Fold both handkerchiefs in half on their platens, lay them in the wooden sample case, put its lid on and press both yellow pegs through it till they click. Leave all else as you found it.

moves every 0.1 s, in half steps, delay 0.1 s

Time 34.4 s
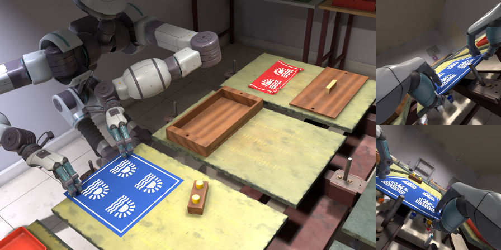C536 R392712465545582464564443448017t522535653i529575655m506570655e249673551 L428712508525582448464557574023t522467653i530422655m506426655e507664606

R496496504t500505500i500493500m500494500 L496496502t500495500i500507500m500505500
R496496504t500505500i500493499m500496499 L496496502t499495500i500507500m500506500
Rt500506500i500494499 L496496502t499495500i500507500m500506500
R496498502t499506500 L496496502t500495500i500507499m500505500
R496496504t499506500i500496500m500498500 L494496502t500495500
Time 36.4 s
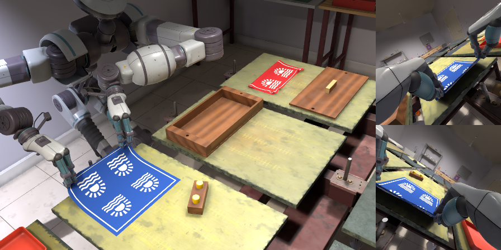C536 R393699463529593476572463442000t520548654i529560654m505559654e255656541 L430699505510592461455539581000t521452655i531438655m506440655e510660610

hold
hold
hold
R511480487511500513500 L513480489511500513500
R524460476522500526500 L526460476520500526500e513490515
R538458471524500528500 L539456467522500528500
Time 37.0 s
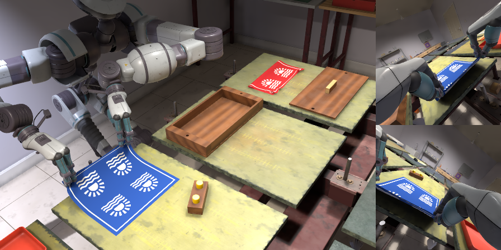C536 R394696461523595481574470440000t520548654i529560654m505559654e257656538 L431696504504594466453532582000t521452655i531438655m506439655e511660611

R543464465520500524500 L545462463520502524500
R545466459517500519500 L549466460517500519500
R550470456513500517500 L552470456513500517500
R554482454511500517500 L554480452511500515500e500500500
R556494452511500515500 L558490450511500513500e496500496
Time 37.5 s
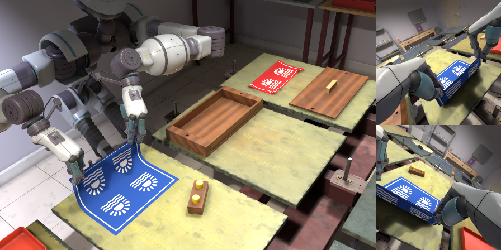C536 R406687452504600497578495437000t520548654i529560654m505559654e279662515 L443687494485597481449509586000t521452655i531438655m506439655e512659613

R558508450509500513500 L558506448509500513500e496510496
R556522450507500513500 L556522450507500513500
R556534452507500511500 L556534452507500509500
R554540454505500508500e577516464 L554540454507498509500
R547542458505502508500e568510471 L550540456505498508500
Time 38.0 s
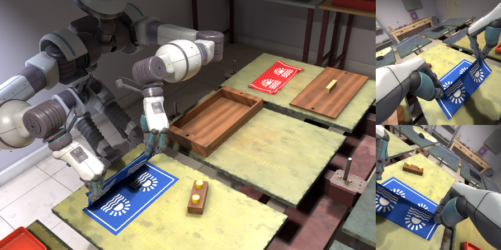C536 R421692439493600507578510438000t520548654i529560654m505560654e304669499 L458691481474596491449495586000t521452655i531438655m506439655e511662611

R543538463503502508500 L545538461504500506500
R539538467503500508500 L541538465504500506500
R537540469504500506500 L537540469506500506500
R532542470504500506500 L532542470504500504500e487504485
R528542474504500504500 L528542474504498504500e492486493
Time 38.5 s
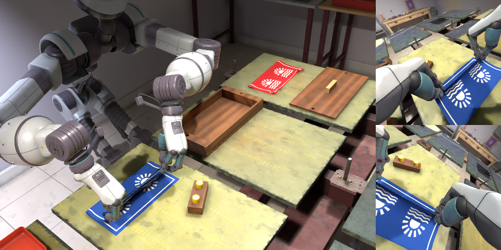C536 R432703430486598512576519438000t520548654i529560654m505560654e322673493 L469702472467594496450486586000t521452655i531438655m506439655e506669606

R517524485 L517524485e496488498
R504506496 Le500494500
R498498502
hold
hold
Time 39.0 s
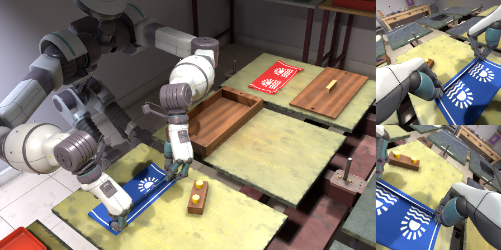C536 R435708427484598513576520438000t520548654i529561654m505560654e328675492 L472706469466594497450485585000t521452655i531438655m506439655e505667605

R500502500500500502500
hold
L502500500
hold
hold
hold
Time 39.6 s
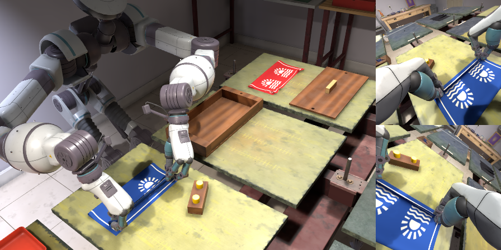C536 R435708427484598513576521438000t520548654i529561654m505560654e328675492 L472706469466594497450485585000t521452655i531438655m506439655e505667605

Rt503514495i500493497m501499498 Lt501484495i498509497m500502498
Rt502502498i500506501m500510500 Lt501498497i499496500m500492499
Rt502487500i500519501m500523502 Lt500512498i499482500m500485500
Rt502483500i500526502m500519501 Lt501517499m500481500
Rt502483500i500522499m500516500 Lt500518500i500479498m500483500
Rt500491500i500511499 Lt500510500i500488499m500489500
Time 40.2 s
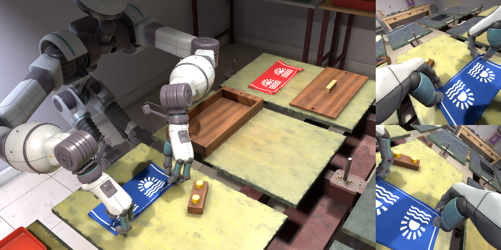C536 R435708427484598513576521438024t522536654i530580656m505580655e328675492 L472706469466594497450485585020t521464653i530423655m506423654e505667605

Rt500497500 Lt500503500i500495500
hold
Rt500501500i500499500
hold
R500498500
R500496500 L498496500e500484500
R500486500 L498486500e502470504
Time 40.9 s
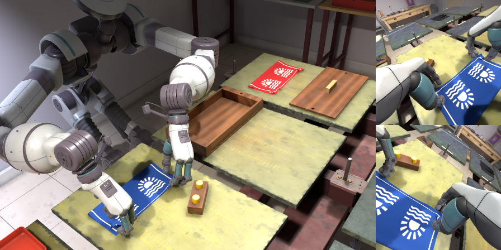C536 R435708427484598513576521438034t522531653i529585655m505585655e328675492 L472706469466594497450485585034t521469653i530415655m506415654e505667605

R500472500 L500472500e500464502
R500464500 L502466500e498470500
R502464500 L500464500e498470502
R496462506 L496462506500502498500e498460500
R487452513498500498500 L487454513502502494500
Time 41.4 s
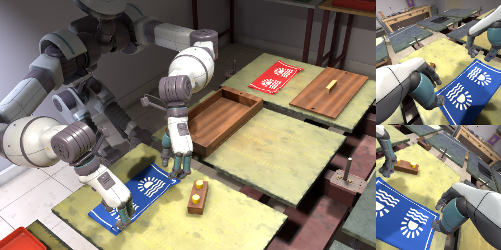C536 R435700427484598513576521438034t522531653i529585655m505585655e329672491 L472698469466594497450485585034t521469653i530415655m506415654e505659605

R470452528496500496500 L472452528503504490500
R452464544496500496500 L452464544503506484500
R439476555496500494500 L442476554506508480500e503452512
R435484561494500494500e401486534 L437486559508508477500
R435486563494500494500 L437490561508508477500
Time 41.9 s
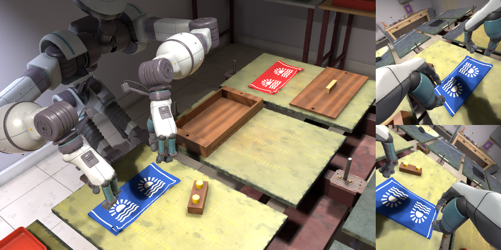C536 R422690439488599508577514437034t522531653i529585655m505585655e310669497 L460689481481598502453489587034t521469653i530415655m506415654e506644608

R437486561497500492500 L437490559508508479500
R448492552498500494500 L450492548507508483500
R463494533500500496500 L465494533507506487500
R483498517500500498500 L480498519505504492500
R494502506
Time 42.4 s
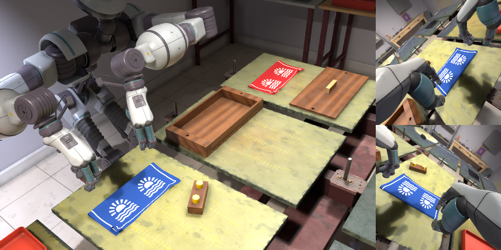C536 R410687451493600505577508437034t522531653i529585655m505585655e293666505 L448687493496600507456492590034t521469653i530415655m506415654e504637609

R498502502
hold
hold
hold
hold
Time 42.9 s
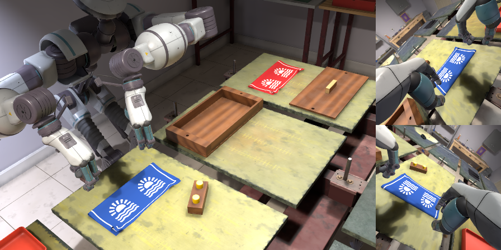C536 R410687451493600505577509437034t522531653i529585655m505585655e292666506 L448687493496600508457491590034t521469653i530415655m506415654e504637608

hold
R502516498t500497500i500503500m500503500 L500516498t500503500i500496500m500496500
R502532496t500493500i500507500m500506500 L500532496t500507500i500493500m500493500e500512496
R502546494t500490500i500510500m500509500 L500546496t500510500i500490500m500490500e502516496
R503550492t500489500i500511500m500511500 L500552496t500511500i500489500m500489500e504522496
R502552494t500489500i500511500m500511500e498504502 L500554496t500512500i500489500m500489500e502526494
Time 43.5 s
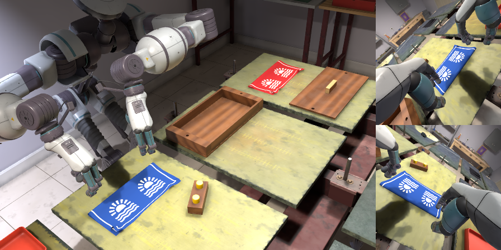C536 R410695450493600505577509437049t522523653i529593655m505593655e291666506 L449694492496600508457491590050t521477653i530407655m506406654e504640608

R502556496t500489500i500511500m500511500e494506504 L500556496t500512500i500489500m500489500e502530494
R502548494t500489500i500511500m501511500 L500546494t500512500i500489500m500489500e502524496
R500542496t500488500i500511500m501511500 L500542496t500511500i500489500m500489500e500524494
R500532498m500508500 L500534500e500516496
R500524500 L498526502
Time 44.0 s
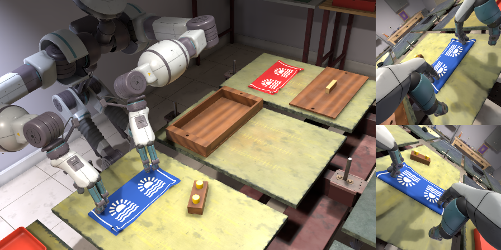C536 R411707449493600506577509437080t521508654i530609655m506609655e290667507 L449707491496600508457491590082t521493653i530391655m506391655e504646606

R494514504 L494512506
R485506511 L485508513
R470504524 L470508524
R457504535 L457506535
R449504540 L449506542e496492498
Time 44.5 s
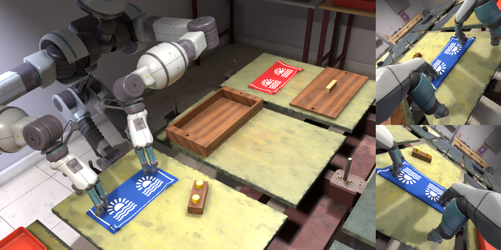C536 R408710451494600505577508437090t521503653i530613655m505615654e286666510 L446709493497600506456493590091t521497653i530387655m505384654e505647607

R449504542 L447506542m501503501e496492498
R449504540m501498500 L449506542m501504501e496494498
R449504540 L451506542e494496496
R451504540 L449506542m500505501e491492493
R451504540m500498500e460484543 L449506542m500504501
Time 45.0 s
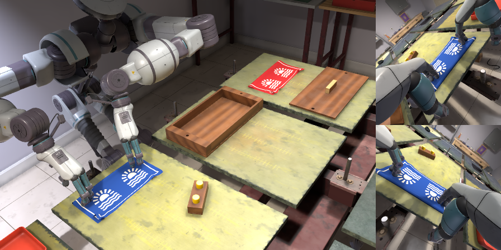C536 R394710462494600504577507437090t521503653i530613655m506614654e272660521 L433709504497600506456493590091t521497653i530387655m506385654e504644607

R455504535 L455506537m500504501
R464504529 L464506529
R478504518m500498501 L476508518
R489502507i500501500 L487506509
R496494502500500498500 L496498506500500500500
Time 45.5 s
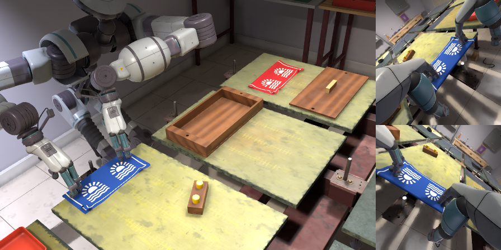C536 R384710471494600504577507437090t521503653i530613655m506613654e263655532 L422709512497600506456493590090t521497653i530387655m506387655e502643605

R498490500494500494500 L498492504494500498500
R496494502487500485500m499500500 L498496506483500493500
R494506506480500476500m500501500 L497506508473500488500m500498500e510536501
R494514506476500472500 L495514508467500485500m500498499e514566497
R496520504476500470500 L498520506467500485500m500498499e508570495
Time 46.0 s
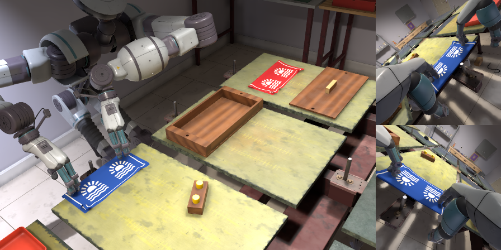C536 R383709471505600496577494437090t521503653i530614655m506612655e257653539 L421709513503600494456507590089t521497653i530387655m506389655e503645606

R496522502476500470500 L498522502467500485500e506578494
R496522502478500472500 L496520502469500486500m500499500e502586494
R498514502487498483500 L496514502479500490500e500558496
Le498520498
hold
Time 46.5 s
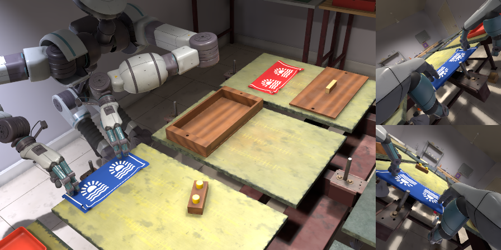C536 R383714471528593477573464441090t521503653i530614655m506613655e249655552 L421713513515593467459536584090t521497653i530387655m506387654e505664605

hold
R500510500491502489500t500501500m500499500 L500510500489500493500t500498500i500501500m500502500e498530498
R500516498484502479500t500504500i500496500m500495500 L500516498477500488500t500494500i500504500m500505500e496560498
R509516493482500476500 L505516492473500488500e498568502
R517514485482500478500t500504500m500495500e496580506 L513512485475500488500t500495500i500504500m500505500e505556508
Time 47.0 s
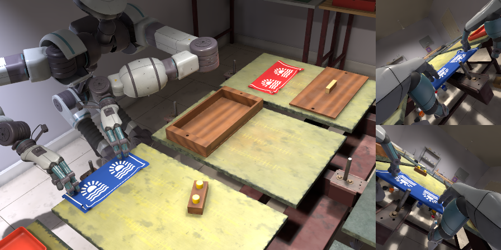C536 R384715470535589471569455443088t521504653i530613655m506611655e247661554 L422715513520589459461545580086t521495653i530388655m506389654e505670605

R530510476487500487500t500504500i500496500m500495500e509560483 L526510476483500493500t500495500i500504500m500505500e505536510
R541502467t500504500i500496500m500495500e526534456 L537504469t500495500i500505500m500505500
R541496467t500504500i500496500m500495500e526516452 L536498471498500498500t500495500i500504500m500505500
R530496476500500500500t500504500i500496500m500495500e521504464 L526496478t500496500i500505500m500505500
R513496489t500504500i500496500m500495500 L511496487t500496500i500505500m500505500
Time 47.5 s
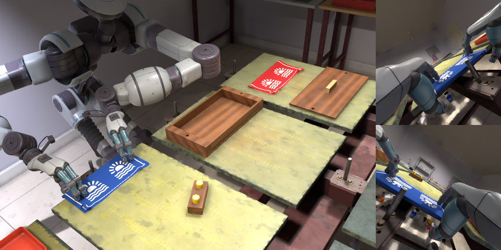C536 R393717463544582464564443448074t522510653i529606655m506603655e250674548 L429716506525582449464557574071t521487653i530395655m506396654e507677608

R502496498t500504500i500496500m500494500 L500496496t500496500i500505500m500505500
R498496502t500504500i500496500m499494500 L496496500t500496500i500505500m500505500
R498496502t500504500i500495500m499494500 L496496500t500496500i500505500m500505500
R496496502t500504500i500495500m500494500 L496496502t500496500i500505500m500505500
R496496504t500504500i500495500m500494500 L496496502t500496500i500505500m500505500
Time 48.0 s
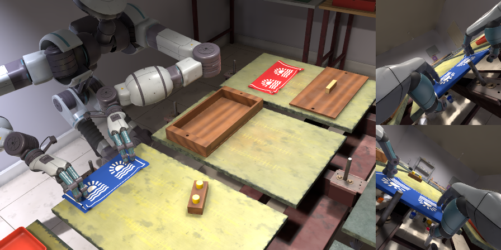C536 R394716462544582464564443448061t522516653i529600655m506594655e251674546 L430715504525582449465557574058t521482653i530403655m506404654e507677608

R496496504t500504500i500495500m500494500 L494496502t500496500i500505500m500505500
R496494504t500504500i500495500m500494500 L494496502t500496500i500506500m500505500
R496494504t500504500i500494500m500494500 L494496502t500496500i500506500m500505500
R496496504t500505500i500494500m500494500 L496494502t500496500i500506500m500505500
R496496504t500505500i500494500m500494500 L496494502t500496500i500506500m500505500
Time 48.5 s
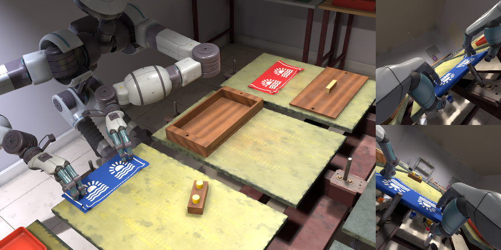C536 R393714463544582464564443448045t522522653i529591655m506584655e250673548 L428714505525582449464557574042t521475653i530412655m506413654e507676607

R496496504t500505500i501494500m500494500 L496494502t500496500i500506500m500505500
R496496504t500505500i501494500m500494500 L494496502t500496500i500506500m500505500
R496496502t500505500i500494500m500494500 L494496502t500496500i500506500m500505500
R496496502t500506500i500494500m500494500 L494496500t500496500i500506500m500505500
R496496504t500506500i500494500m500493500 L496496500t500495500i500506500m500505500
